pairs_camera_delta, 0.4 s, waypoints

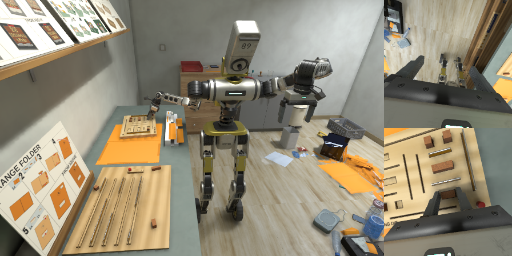R -350 -85 1655, -50 80 33, -18 -47 86, 39. L 428 -36 868, -2 88 48, -100 2 -8, 110. Base. Camera 1603, 2 -88 -48

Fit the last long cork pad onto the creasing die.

R: position x=+2 y=-14 z=-13 rotation rx=+0.1 ry=-0.4 rz=-0.3 | L: position x=+0 y=+0 z=+0
